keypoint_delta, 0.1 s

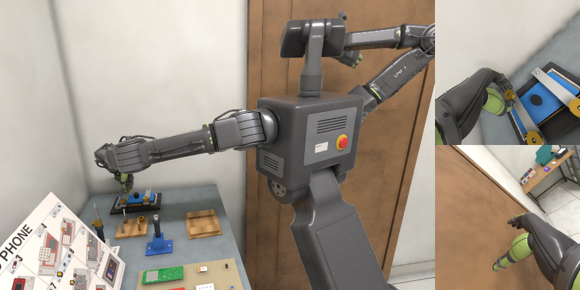R 515 -8 1128, 9 14 99, 97 20 -12, 96, tips 15 -12 123, 21 106 124, 4 106 125, -13 107 122, -28 104 102. L -405 518 996, -1 100 0, -2 0 -100, 24, tips 15 -27 124, 24 -66 125, 6 -66 125, -10 -41 57, -22 -41 52. Base. Camera 578, -1 32 95, 100 2 0

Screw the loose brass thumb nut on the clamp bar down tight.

R500500500500500499500500499 L500499500515500497487500503t501501500i500497501m500497500r500500500l501500501 B500500500
